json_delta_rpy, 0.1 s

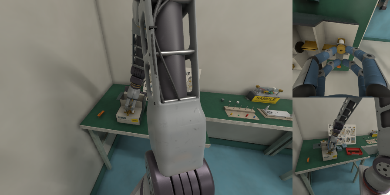R 686 -219 928, 23 18 -96, -61 79 0, 19, tips 18 -17 147, 18 18 147, -18 9 144, -18 -9 144. Base. Head -50 37. Camera 270 123 1388, 51 -62 -60, -77 -64 0

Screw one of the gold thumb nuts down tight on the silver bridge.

{"arm": {"position": {"x": -0.5, "y": 0.7, "z": 1.0}, "rotation": {"roll": 0.0, "pitch": 0.0, "yaw": 3.8}, "grip": 0.14, "thumb": {"thumb_x": 0.0, "thumb_y": -2.6, "thumb_z": 0.5}, "index": {"index_x": 0.0, "index_y": 3.1, "index_z": 0.6}}}
